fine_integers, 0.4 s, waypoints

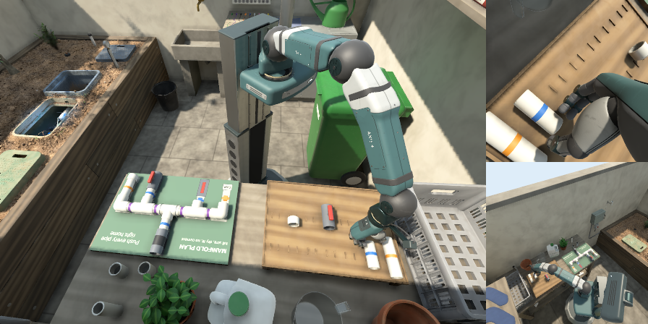R 677 -185 1003, 45 40 -80, -60 -52 -60, 36, tips 15 21 124, 24 72 125, 6 72 125. Base. Camera 584 -638 1732, -46 40 -79, 67 74 -2
67736,-18481,100259,-23044,10491,-3483,3617,1519,2114,12416,2359,7225,12513,629,7238,12529,0,0,0

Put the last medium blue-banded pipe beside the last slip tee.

68383,-18478,96946,-23000,10597,-3538,3617,1520,2167,12428,2351,7269,12516,628,7271,12605,-7,0,1
